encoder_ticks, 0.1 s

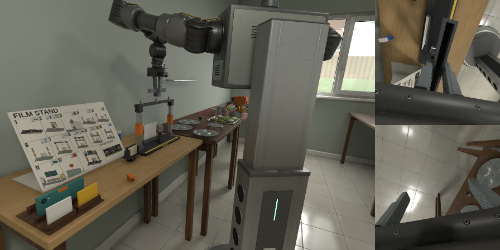R joints 116 30 -115 99 -75 20 156, 544 -249 369, 0 0 -100, 0 100 0, 110. L joints 120 56 -123 115 -76 11 -68, 452 408 330, 0 0 -100, -55 -83 0, 19. Torso joints 856. Camera -753 397 417, 96 -14 -23, -13 -99 4
3363,2389,735,3171,1197,2275,3828,110,3416,2689,643,3362,1180,2179,1274,19,856

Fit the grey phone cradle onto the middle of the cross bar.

3363,2388,735,3170,1197,2275,3828,110,3414,2687,643,3355,1181,2178,1269,0,856
